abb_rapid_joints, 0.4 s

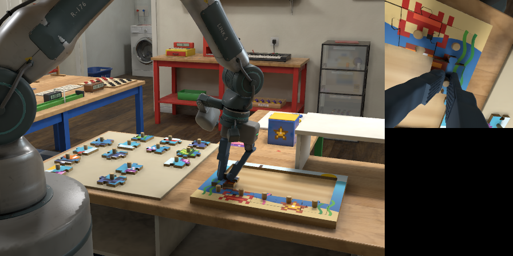R joints 25 42 103 12 40 -43, 521 -194 42, -3 16 -99, -14 98 16, 9. Torso joints 175. Base. Camera -434 -660 461, 83 49 -27, 50 -86 0
MoveAbsJ [25.2,42.2,103.2,12.0,40.5,-43.1], vmax, fine, tool0;
g_MoveTo 8.8;
Set_torso [174.7];
Set_base [0.0,0.0,0.0];

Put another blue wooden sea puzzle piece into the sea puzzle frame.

MoveAbsJ [25.1,42.8,103.1,12.1,40.1,-43.5], vmax, fine, tool0;
g_MoveTo 0.0;
Set_base [0.2,0.2,0.0];
